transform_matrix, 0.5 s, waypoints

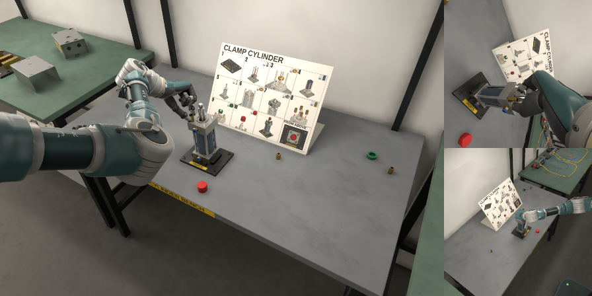R 665 -62 194, 8 -51 -86, 99 14 0, 6, tips 15 31 125, 16 59 124, 7 45 63, -10 42 56, -22 42 51. Base. Camera 56 -583 771, 61 41 -67, 52 -85 -6
matrix: -0.121 0.989 0.079 0.665 0.846 0.145 -0.512 -0.062 -0.519 0.005 -0.855 0.194; gripper: 0.006; thumb: 0.015 0.031 0.125; index: 0.016 0.059 0.124; middle: 0.007 0.045 0.063; ring: -0.010 0.042 0.056; little: -0.022 0.042 0.051
base: 0.000 0.000 0.000

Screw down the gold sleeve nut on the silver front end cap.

matrix: -0.756 0.472 0.453 0.661 0.403 0.882 -0.245 -0.064 -0.515 -0.002 -0.857 0.191; gripper: 0.009; thumb: 0.015 0.029 0.125; index: 0.015 0.062 0.125; middle: 0.007 0.044 0.068; ring: -0.010 0.042 0.060; little: -0.022 0.041 0.052
base: 0.000 0.000 -0.001
